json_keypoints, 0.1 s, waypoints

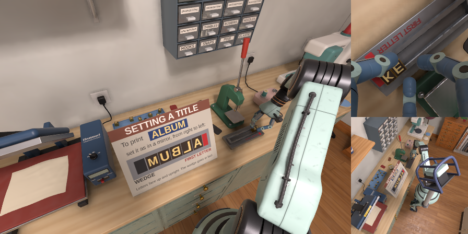R 341 -421 928, 1 42 -91, 88 42 21, 28, tips 0 -24 147, 16 10 145, -20 12 146. Base. Head -25 47. Camera 40 176 1570, 61 -29 -74, -42 -91 0
{"arm": {"points": [340.0, -471.2, 1036.9, 319.7, -431.1, 923.0, 362.5, -410.5, 932.9], "thumb": [0.0, -24.3, 146.7], "index": [16.4, 9.5, 145.0], "middle": [-20.4, 11.8, 146.5]}, "base": [0.0, 0.0, 0.000], "head": [-0.438, 0.829]}

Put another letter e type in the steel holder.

{"arm": {"points": [349.4, -383.7, 1127.6, 336.4, -359.8, 1007.9, 386.7, -352.5, 1014.9], "thumb": [0.0, -23.3, 146.7], "index": [20.3, 11.6, 146.3], "middle": [-20.8, 11.9, 146.4]}, "base": [-0.1, 0.0, 0.000], "head": [-0.446, 0.825]}
